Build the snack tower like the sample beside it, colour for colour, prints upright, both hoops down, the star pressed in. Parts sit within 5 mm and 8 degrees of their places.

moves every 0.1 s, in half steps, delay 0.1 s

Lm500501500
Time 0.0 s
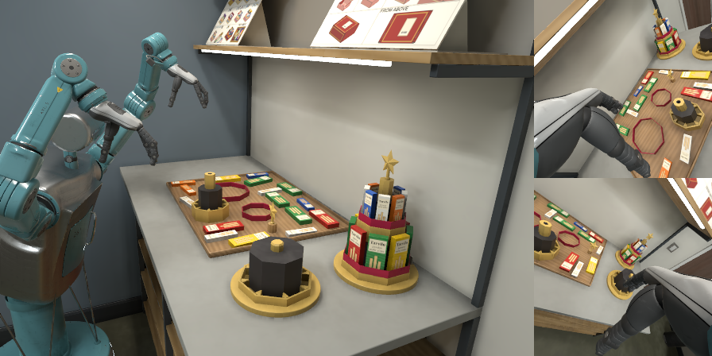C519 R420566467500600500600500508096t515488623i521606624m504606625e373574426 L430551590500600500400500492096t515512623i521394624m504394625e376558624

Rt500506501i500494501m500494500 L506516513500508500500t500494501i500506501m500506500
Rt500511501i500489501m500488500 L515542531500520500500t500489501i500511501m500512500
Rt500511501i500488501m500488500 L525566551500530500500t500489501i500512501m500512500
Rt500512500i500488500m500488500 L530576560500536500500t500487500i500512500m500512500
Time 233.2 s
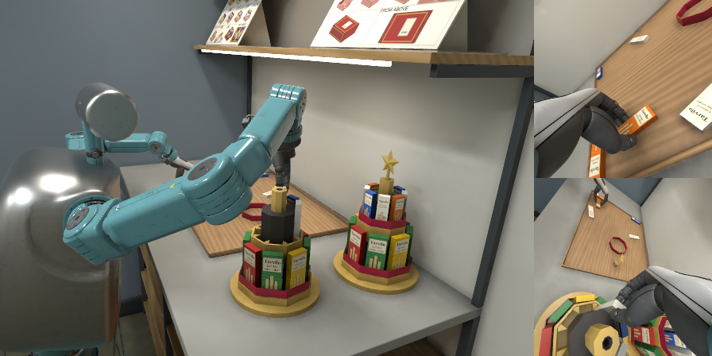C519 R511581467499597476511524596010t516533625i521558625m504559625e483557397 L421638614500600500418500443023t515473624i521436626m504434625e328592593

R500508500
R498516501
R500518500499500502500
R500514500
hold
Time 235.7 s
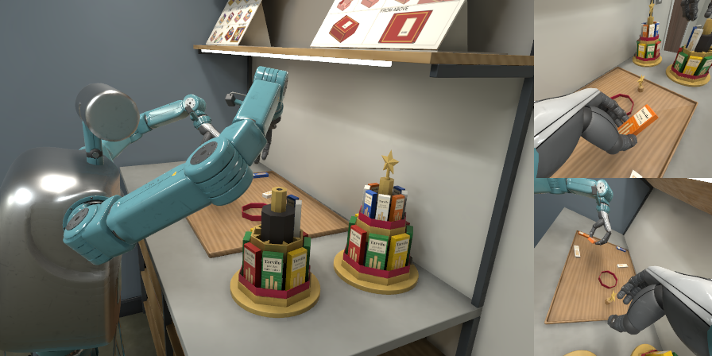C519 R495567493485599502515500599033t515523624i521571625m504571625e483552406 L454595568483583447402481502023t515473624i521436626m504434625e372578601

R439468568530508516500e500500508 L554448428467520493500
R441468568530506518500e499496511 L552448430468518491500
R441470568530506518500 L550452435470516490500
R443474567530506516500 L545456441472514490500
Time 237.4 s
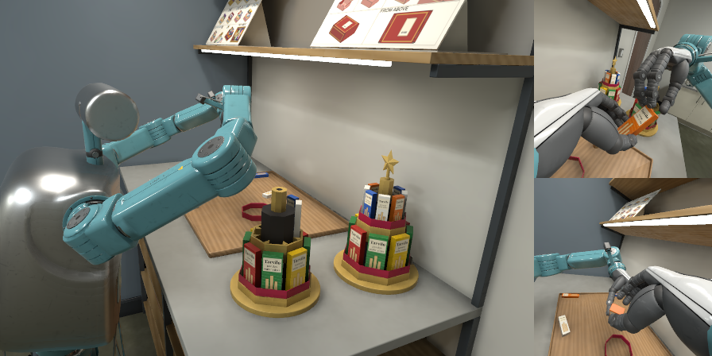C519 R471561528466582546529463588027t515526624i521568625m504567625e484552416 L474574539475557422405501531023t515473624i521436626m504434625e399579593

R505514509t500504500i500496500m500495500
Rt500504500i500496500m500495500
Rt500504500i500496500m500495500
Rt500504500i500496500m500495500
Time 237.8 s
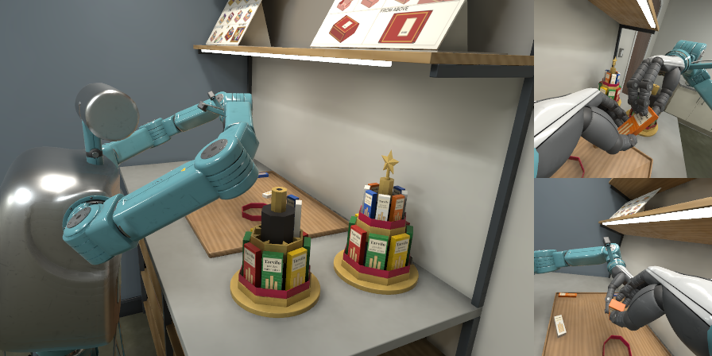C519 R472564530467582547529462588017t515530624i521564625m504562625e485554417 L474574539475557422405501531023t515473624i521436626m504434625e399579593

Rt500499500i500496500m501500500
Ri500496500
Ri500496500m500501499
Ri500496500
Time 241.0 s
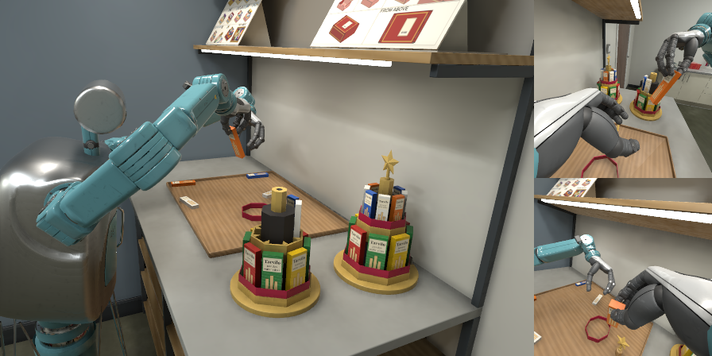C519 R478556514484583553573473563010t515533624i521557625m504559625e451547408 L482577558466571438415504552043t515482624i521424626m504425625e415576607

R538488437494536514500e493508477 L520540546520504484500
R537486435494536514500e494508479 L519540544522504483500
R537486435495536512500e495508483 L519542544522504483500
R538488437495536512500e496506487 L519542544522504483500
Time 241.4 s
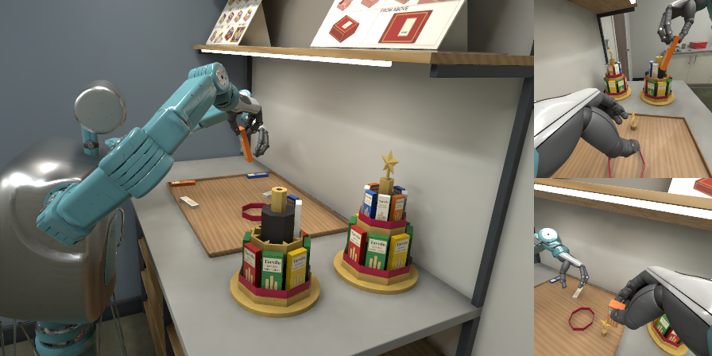C519 R486554501490584553589484543010t515533624i521557625m504559625e449549402 L487586568474583451417506555043t515482624i521424626m504425625e416577607

R538488437496538514500e497504490 L519544544521504486500
R538486437496536514500e496500493 L519542544521504486500
R538488437498536513500e498502494 L519542542522504483500
R538490437498536513500e499502496 L519542542522504483500
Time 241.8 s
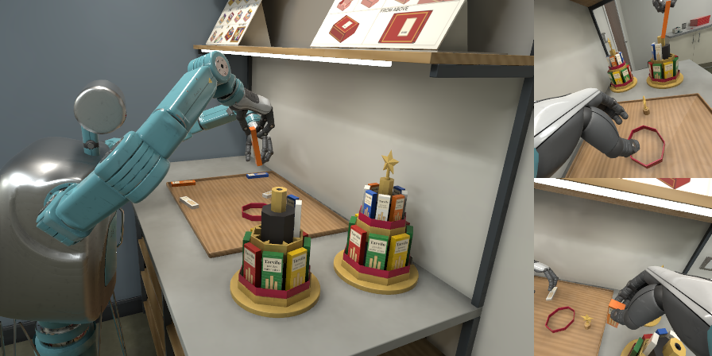C519 R495551487495585553598494518010t515533624i521557625m504559625e448550400 L492596578482592465419507559043t515482624i521424626m504425625e416578607

R536490437498538513500 L517542545523504485500
R538490437498538513500 L517544545523504485500
R538492437500536513500e500500500 L519544544523504485500
R538494437500536513500e505504503 L519544542521506486500
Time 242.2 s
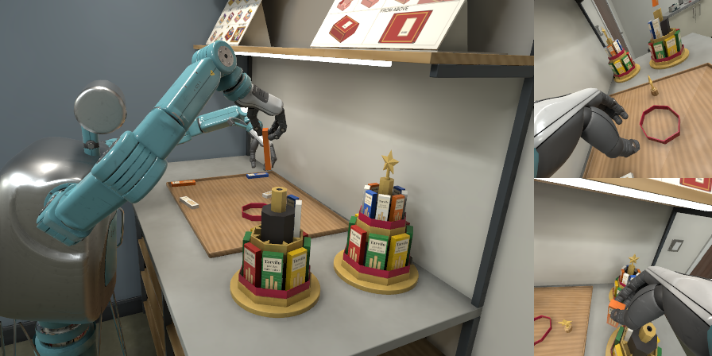C519 R503549474502585552599504490010t515533624i521557625m504559625e447550399 L496605588493598481422507562043t515482624i521424626m504425625e415580608

R538496437500536513500e501500502 L519544542521506486500
R536498437501538512500e497492503 L519544544523504485500
R536500437501538512500 L519544544523504487500
R538506437501536512500 L518546541521504487500
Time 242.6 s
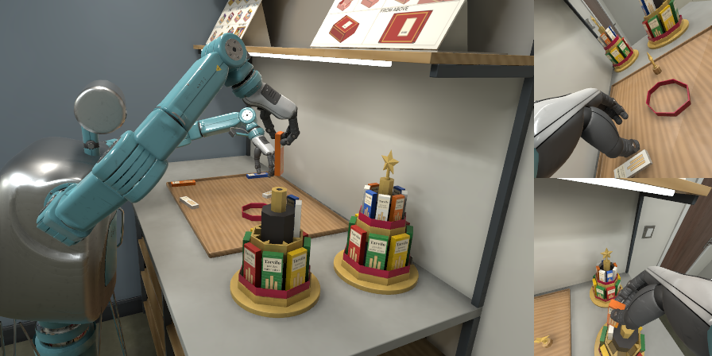C519 R510548460508585552593514465010t515533624i521557625m504559625e447550399 L500614598503600496425505566043t515482624i521424626m504425625e415583609

R540514436502536514500t500508498m501496498 L518544539519504488500
R538522437504536513500 L515542535517504489500
R536538437503536512500 L513540530516504491500
R535556442503534512500 L511536524513502494500e498508501
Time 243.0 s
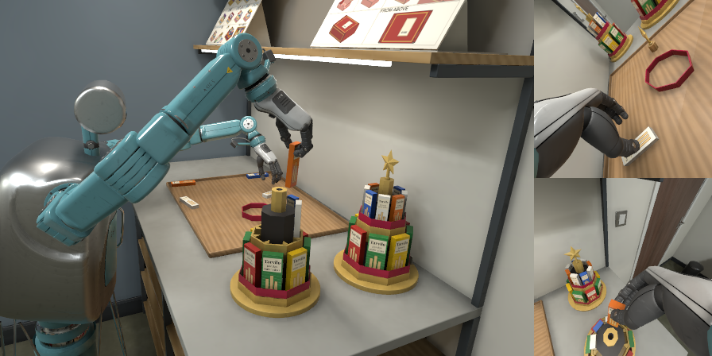C519 R519552447513585552579523443010t515533624i521557625m504559625e448550400 L504624606511599510427501569043t515482624i521424626m504425625e415587609

R526566453505530509500 L508534514
R516568468504526507500 L504526507
R498554494502516506500e496518480 L502518501
R486538515
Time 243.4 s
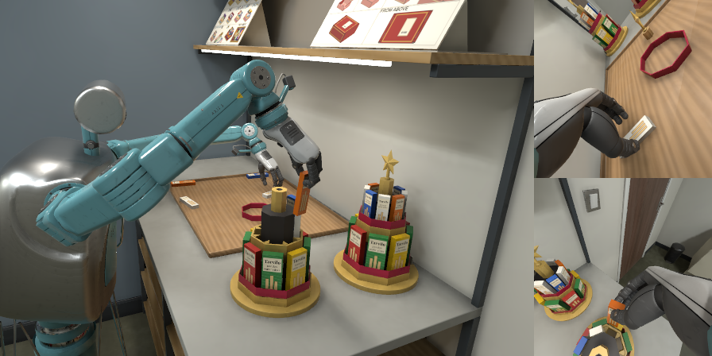C519 R523565438518584551563530429010t515533624i521557625m504559625e449556395 L506630609513598514428500569043t515482624i521424626m504425625e415589609

R484516515
R493506506500500500500
hold
hold
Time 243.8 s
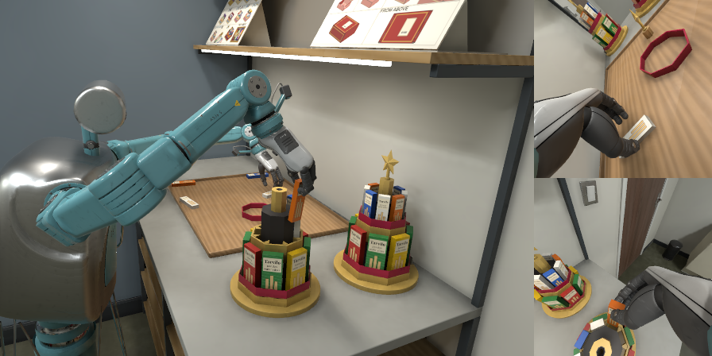C519 R521568440518584551562530428010t515533624i521557625m504559625e448557393 L506630609513598514428500569043t515482624i521424626m504425625e415590609

hold
R493518504497502497500 L502518501
R490536507494504493500 L506534505500502500500
R490544507491504492500 L506540505
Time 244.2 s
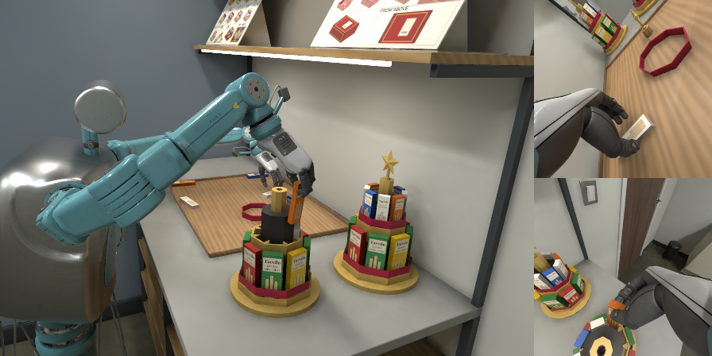C519 R520571441520585549562528427010t515533624i521557625m504559625e448558392 L506633609513598514428500569043t515482624i521424626m504425625e415590609

R490540507492504494500 L505532503
R490532507 L502518501
R493524506
R499514502500500500500
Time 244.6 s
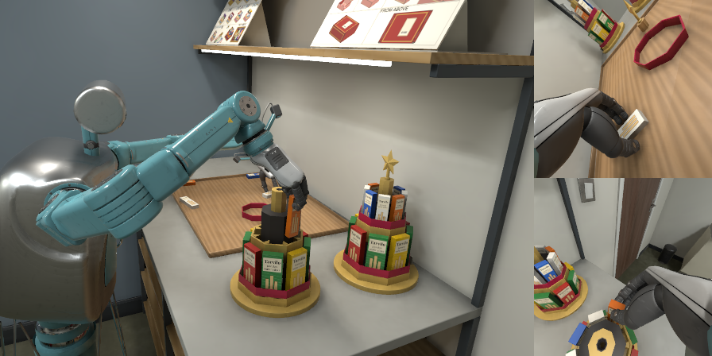C519 R518579442524586545561523424010t515533624i521557625m504559625e447561389 L507638610513598514428500570043t515482624i521425626m504425625e417594608

Li500499499
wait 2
L500502500
hold
Li500500501
L500502500
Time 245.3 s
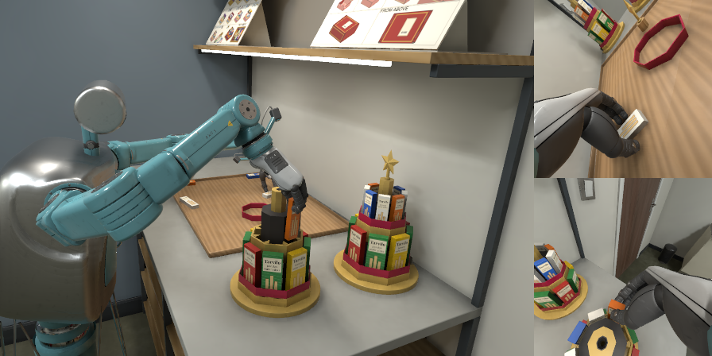C519 R518580442524586545561523424010t515533624i521557625m504559625e447562389 L507638610513598514428500570043t515482624i521424625m504425625e417594608

hold
L500504500
L500504500500500500500i500499500
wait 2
R499502502499500498500 Lt500495500i500505500m500504500
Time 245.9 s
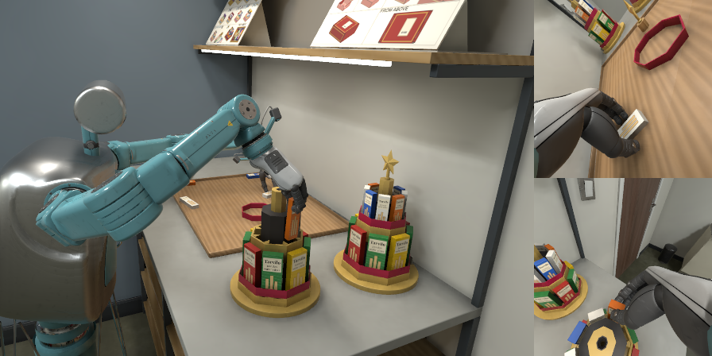C519 R518580442524586545561523424010t515533624i521557625m504559625e447562389 L507638610514598513428500570043t515482624i521425625m504425625e416594608

R499506502
R499514502 Lt500495500m500504500
R500518500 Lt500495500i500506500m500504500
R500512500 Lt500496500m500504500
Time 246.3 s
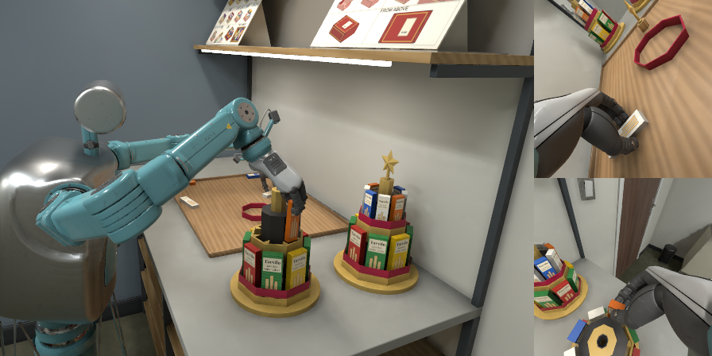C519 R518582443525586545561522424010t515533624i521557625m504559625e447563388 L507638610514598513428501570035t515478625i521428626m504429625e416594608

Lt500496500i500506500m500504500
Lt500495500i500506500m500504500
Lt500495500i500507500m500504501
Lt500500499i500507499m500499500
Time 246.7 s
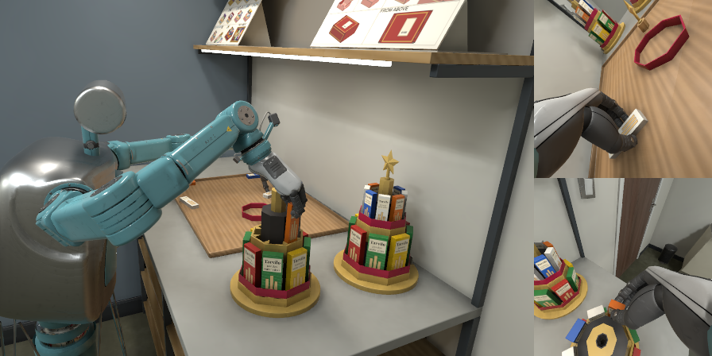C519 R518583443525586545561522424010t515533624i521557625m504559625e447563388 L507638610514598513428501570026t516473625i521432626m504433625e416594608

R501504502 Lt500497499i500504499m500501500
R501510502 Lt500493498i500505498m500502499
R500516500498500501500e497500497 Lt501488497i500506498m500503499
R500516500 Lt501488497i500507498m500503499
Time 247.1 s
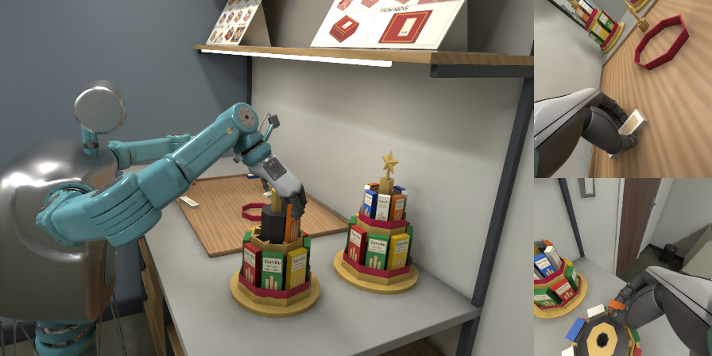C519 R518584443525586545561522424010t515533624i521557625m504559625e447564388 L507638610514598513428501570024t515473624i521434626m504434625e416594608

R500510500 Li500508498
hold
hold
hold
R502502499t500504499i500497499m500498499 L494480493500502500500
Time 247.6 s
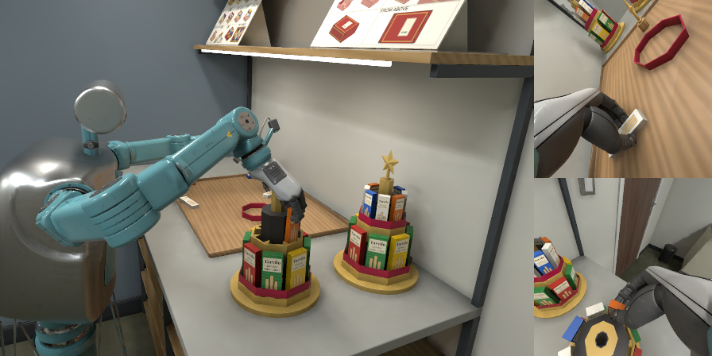C519 R518586443525586544561522424010t515533624i521557625m504559625e447564387 L507638610514598513428501570023t515472624i521434625m504434625e416594608

Rt501500500i500499500m500499500 L486458481500504500500
R501500498t500499500i500501500m500501500 L475446457499512496500
R501500498t500499500i500502500m500502500 L464450434498522492500t500493499i500505499m500502499e458482533
R503496497t500498500i500503500m500503500 L455458417497528490500i500506499
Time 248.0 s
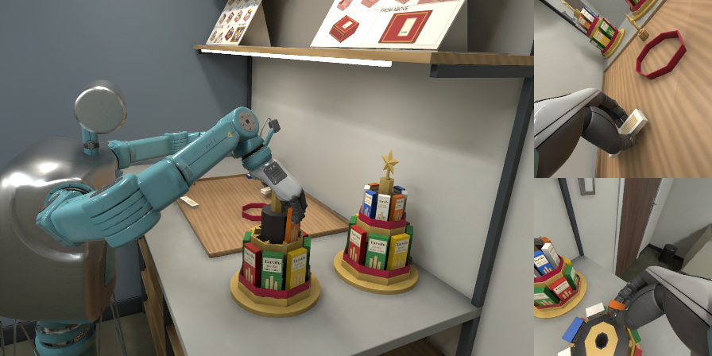C519 R518586442525586544561522424012t516531624i521557626m504559625e447564387 L504631605515598513431501573023t515472624i521434625m504434625e413591611

R505488496t500497500i500503500m500503500 L451462410497530490500t501491499m500503499
R509470489500498500500t500492500i500511500m500509500 L448466407497532490500t501490498i500507498
R513452488501496502500i500511500m500509500 L448468407499532488500t501489497
R501434512498492509500t500495500 L449470406499532488500
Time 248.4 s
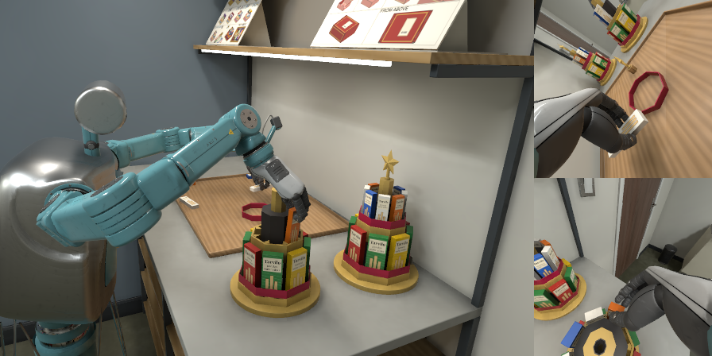C519 R520583441524586544562522424020t515527624i521562625m504563625e447563388 L494623587524597507448507585023t515472625i521434626m504434625e404590617

R485424542498484515500e512446555 L449470406499532488500i499507498e485492506
R468434570498478521500 L449472406500532487500
R460454583499476525500 L449470406500532487500
R456482590502474527500 L449470406502532487500t501493499i500505499
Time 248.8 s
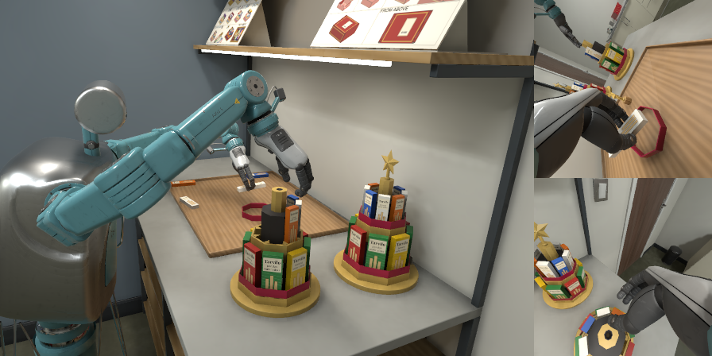C519 R517569448511588546567528431033t515523624i521571625m504570625e449554397 L484617567535594501470510595023t515472624i521434626m504434625e400589619

R455506595504472526500 L451472406502532487500t501492498i500506498
R452522593504472526500e520494548 L451470404504530484500t501493499i500505499m500502499e512486492
R452534593506472527500e520500546 L449472406504530484500e517484487
R454542593508474527500 L450472408504530484500e523480485
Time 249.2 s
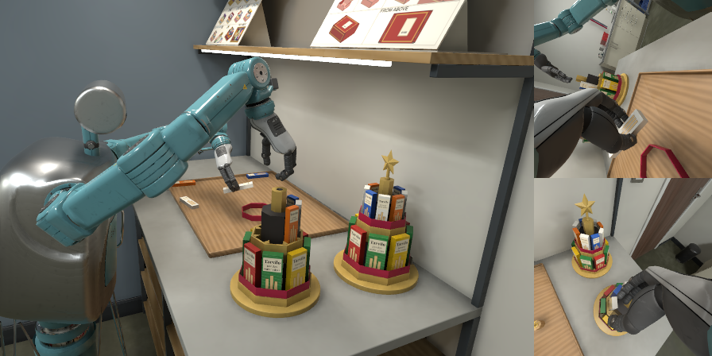C519 R506569468485587546572542445033t515523624i521571625m504570625e454551409 L474610547544590495493509599023t515472624i521434625m504434625e402587618

R456548590508474527500 L453474410506528486500
R455548588510476526500 L455474417506526486500
R453550589512476526500 L459476425504524486500
R451550589514476525500 L464478434505520488500
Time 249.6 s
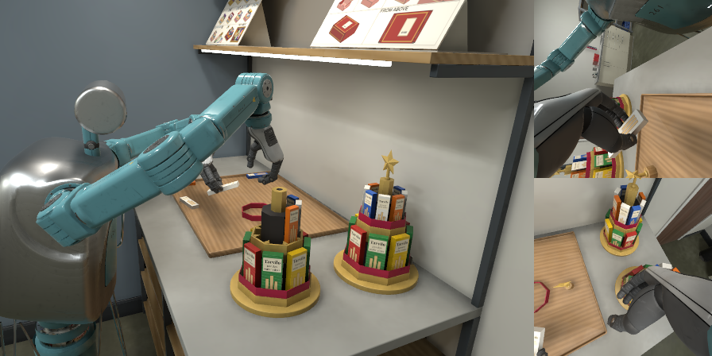C519 R495578487459579546571559462033t515523624i521571625m504570625e460554419 L464604528552585489514504599024t515472625i521434626m504434625e407582615

R453552587514478525500e523528541 L471484444505516488500
R454548576513482521500 L482490466502510493500
R455542566511486517500
R453536547508492512500
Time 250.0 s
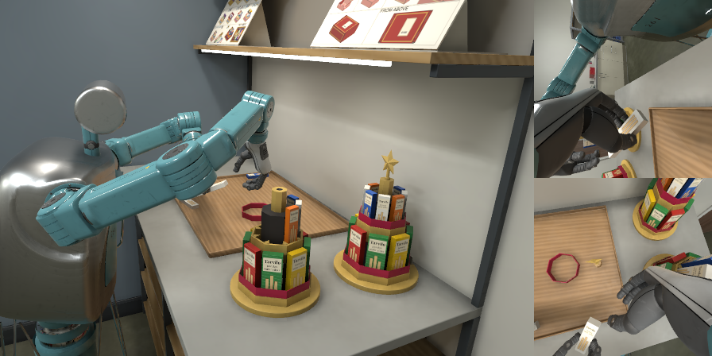C519 R485588505440566544564573478033t515523624i521571625m504570625e465560427 L458601517557581485525500597024t515472625i521434626m504434625e412579610

R456528528504496507500
R472514510
hold
hold
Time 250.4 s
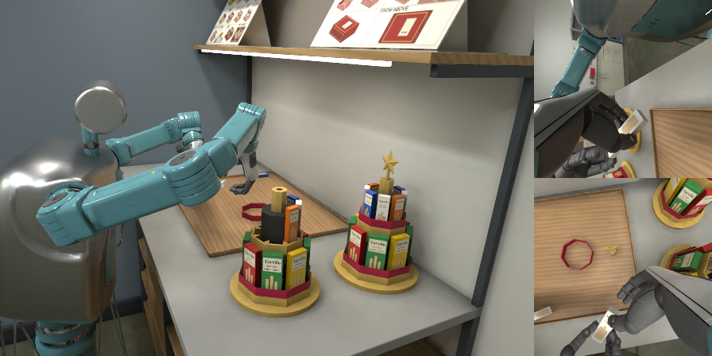C519 R476593512434561544561578484033t515523624i521571625m504570625e466563429 L457601517557581485526500597024t515472625i521434626m504434625e412579610

hold
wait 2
R504504501500498500500
R504508501500496500500
R490512503
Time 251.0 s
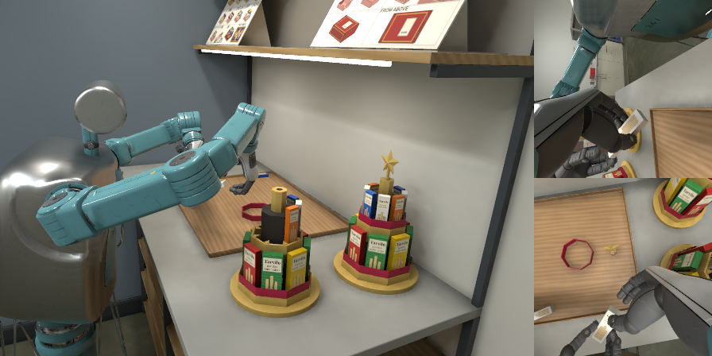C519 R476593512434561544561578484033t515523624i521571625m504570625e466563429 L457601517557581485526500597024t515472625i521434626m504434625e412579610

R474514505
R473512506
R481508506
R492504502
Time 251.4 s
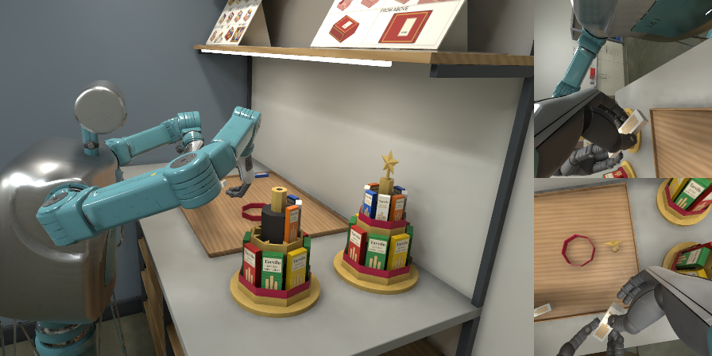C519 R473596513433561543561578485033t515523624i521571625m504570625e467564428 L457601517557581485526500597024t515472625i521434626m504434625e412579610

R498502501
hold
hold
Rt500506500i500495500m500496500
hold
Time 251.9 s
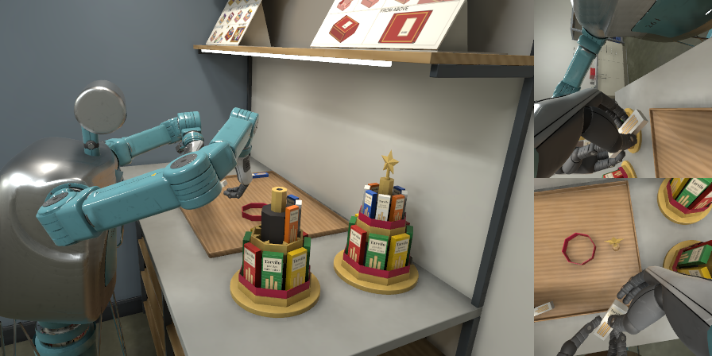C519 R472597513433561543561578485033t515523624i521571625m504570625e467565428 L458601517557581485526500597024t515472625i521434626m504434625e412579610

Ri500495500m500496500
Rt500505500i500494500m500496500
Rt500504500i500495500m500496500
Rt500504500i500494500m500496500
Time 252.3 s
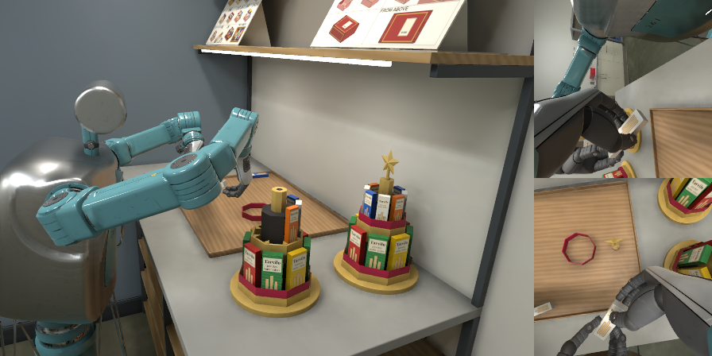C519 R472597513433561543561578485020t515529624i521564626m504565625e467565428 L458601517557581485526500597024t515472625i521434626m504434625e412579610

Rt500504500i500494500m500496500
Rt500504500i500494500m500496500 Lt502492498
Rt500499500i500499500m500496501
Rm500496500
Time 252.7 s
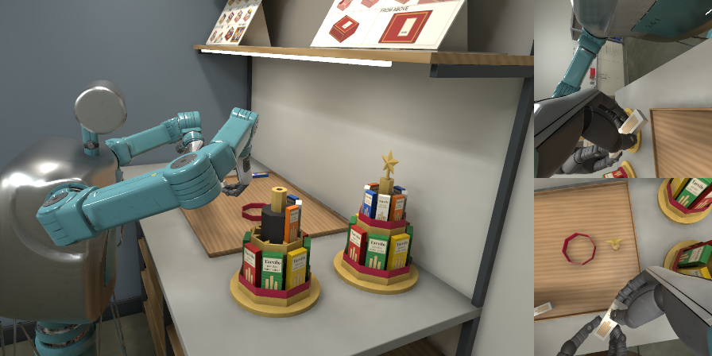C519 R472597513433561543561578485013t516532625i522559626m504560625e467565428 L457601517557581485526500597024t516472625i521434626m504434625e412579610

Rm500495500
Rm500494500
Rt500503499i500497499m500500499
Rt500508498i499495498m500500499
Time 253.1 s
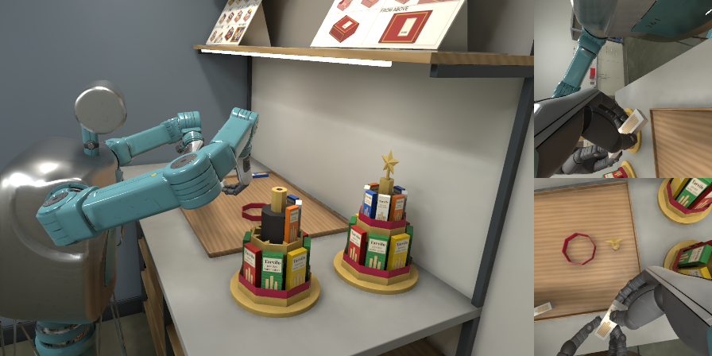C519 R472597513433561543561578485013t516530625i522559626m504556626e467565428 L457601517557581485526500597024t516472625i521434626m504434625e412579610

Rt500512497i499493498m500499498
Rt500512497i499493498m500497499
Rm500496498
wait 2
L500498500t500496499i500503499m500501500
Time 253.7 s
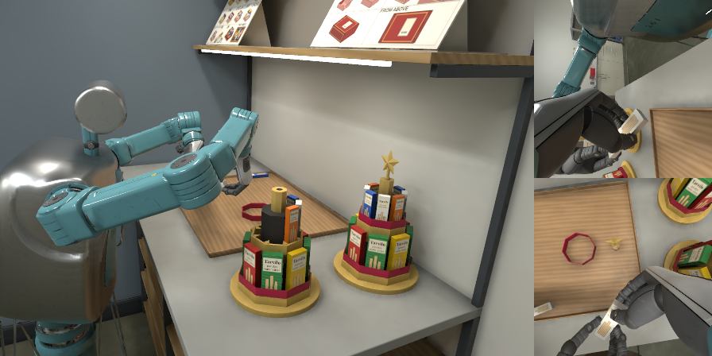C519 R472597513433561543561578485009t515532624i521557625m504557625e467565428 L458601517557581485526500597024t516472625i521434626m504433625e412579610

R500498500 Lt500499500i500501500m500501500
L500496500t500501500i500499500m500499500
R501494498499500498500 L498494501t500502500i500498500m500498500
R517488487500500494500 L485482506t500502500i500498500m500497500
R532480474500500487500 L473472514502502501500t500503500i500497500m500497500
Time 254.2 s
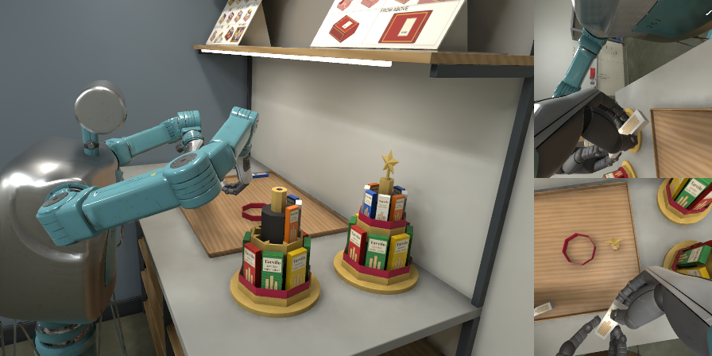C519 R472596513434561543562577485009t515532624i521557625m504557625e467564428 L457600517557581485526500597028t516474625i521432626m504432625e412579610

R531474457500500477500e486478467 L468482534509508508500t500508500i500492500m500492500
R524470447497498470500e478470452 L470502553513514515500m500494500
R516472441496498464500 L474518562513516517500t499505500
R512472442496498464500 L479526563515518516500i500499500e478512517
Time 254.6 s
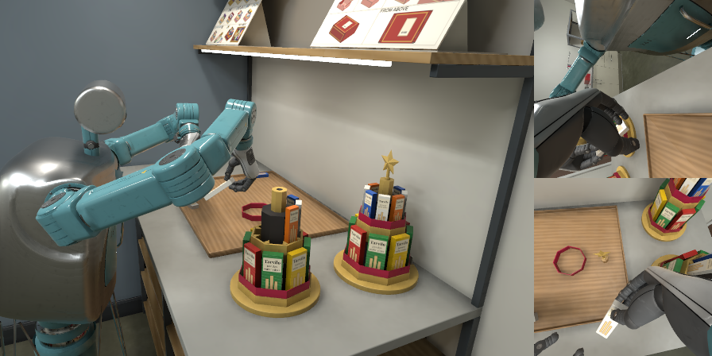C519 R478591503445572542574565485009t515532624i521557625m504557625e464560422 L451598525550585486532496595042t516481625i521424626m504425625e408578613

R510472441496498464500 L481530562516518518500
R508474441496496464500 L483532563516518518500
R506476442496496464500 L485534563514518519500
R506476442494496464500 L485534563514520519500
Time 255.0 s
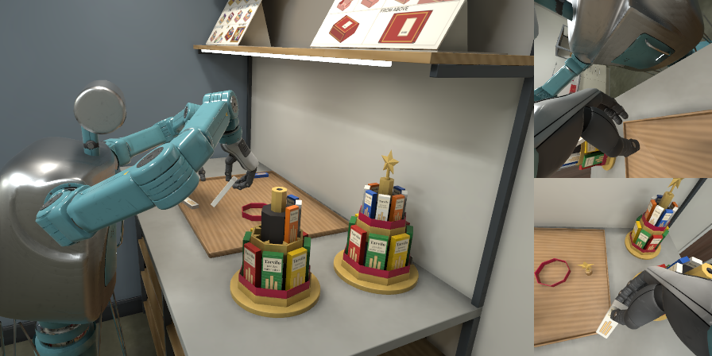C519 R481586491466586539589542485009t515532624i521557625m504557625e458557410 L446604539538592490545491589043t515482625i521424626m504424625e404581617

R508474441493496462500 L485536561512520519500
R508476441493496462500 L485536561512520519500e490512507
R508478441494496464500 L487536562512520519500e490508507
R506478442492496465500 L487534560511520517500
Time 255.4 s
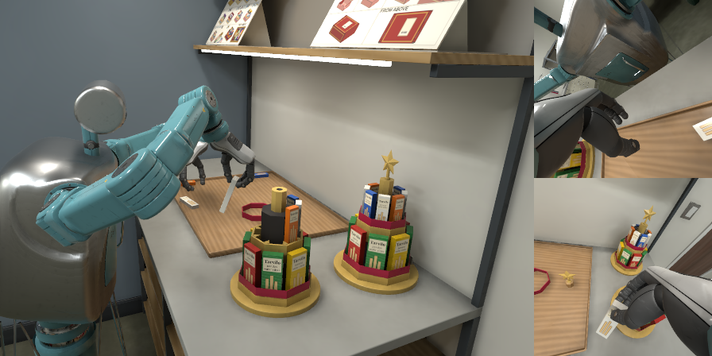C519 R483581478490594534598516486009t515532624i521557625m504557625e452557399 L443612552524597493559491580043t515482625i521424626m504424625e401585618

R506478444492496465500 L487536560509518518500
R508478443492496465500e465512452 L485538561509518518500
R510478443492496467500 L485538556508518519500
R511482445490496467500 L488536550507518517500
